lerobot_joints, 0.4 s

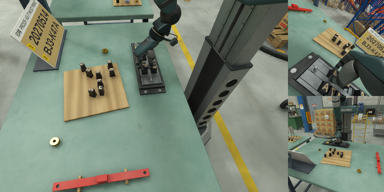R joints -4 76 133 -59 11, 350 39 55, -11 10 -99, 99 -9 -12, 7, tips 16 31 124, 16 61 125, 6 45 63. Torso joints 930. Base. Camera 508 550 555, -18 -57 -80, -97 25 4
{"j1.pos": -3.5, "j2.pos": 75.6, "j3.pos": 133.3, "j4.pos": -59.5, "j5.pos": 10.7, "grip.pos": 8, "thumb_x.pos": 15.6, "thumb_y.pos": 30.6, "thumb_z.pos": 123.8, "index_x.pos": 15.6, "index_y.pos": 61.5, "index_z.pos": 125.0, "middle_x.pos": 6.4, "middle_y.pos": 44.5, "middle_z.pos": 62.7, "t1.pos": 930.3, "forward.pos": 0.0, "left.pos": 0.0, "turn_left.pos": 0.0}

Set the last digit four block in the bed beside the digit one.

{"j1.pos": -3.9, "j2.pos": 76.6, "j3.pos": 131.9, "j4.pos": -58.9, "j5.pos": 11.0, "grip.pos": 0, "thumb_x.pos": 16.4, "thumb_y.pos": 41.9, "thumb_z.pos": 120.3, "index_x.pos": 17.3, "index_y.pos": 50.4, "index_z.pos": 121.2, "middle_x.pos": 6.3, "middle_y.pos": 44.0, "middle_z.pos": 63.4, "t1.pos": 930.2, "forward.pos": -0.2, "left.pos": 0.0, "turn_left.pos": 0.0}
